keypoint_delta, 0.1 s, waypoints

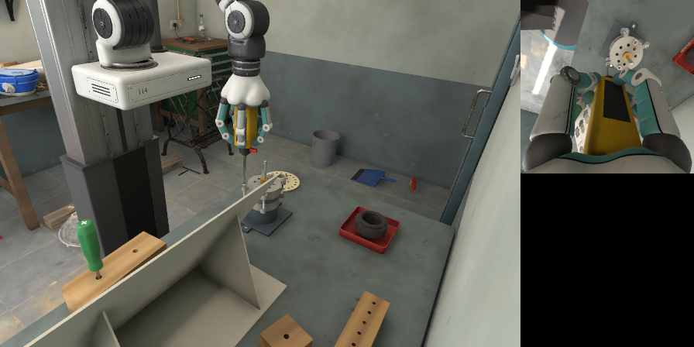R -24 315 716, -1 100 0, 48 1 -88, 39, tips 0 -29 146, 26 -8 146, 17 22 146, -16 21 146, -27 -9 146. Base. Camera 1408, 2 50 87, 100 -4 0

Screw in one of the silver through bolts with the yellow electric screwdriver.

R499507502507501485494500509t500531481i462512472m475466470r524467470l539513471 B500500500
